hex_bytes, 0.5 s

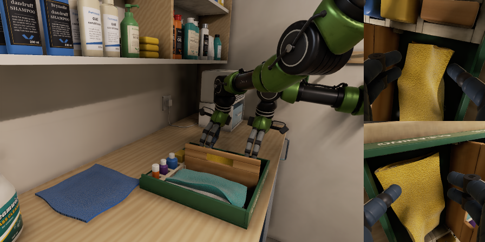R 247 310 673, -29 89 -35, -42 -44 -79, 58, tips 0 -38 146, 12 37 146, -12 37 146. L 105 310 755, -37 88 -30, 37 44 82, 58, tips 0 38 145, 12 -37 147, -12 -37 147. Base. Camera 386, 1 27 96, 100 -2 0

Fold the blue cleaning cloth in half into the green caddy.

7FC8117B78187FC7FC8958008008008008008008008008008047E77C07E67FC7FD8A9800800800800800800800800800800800800
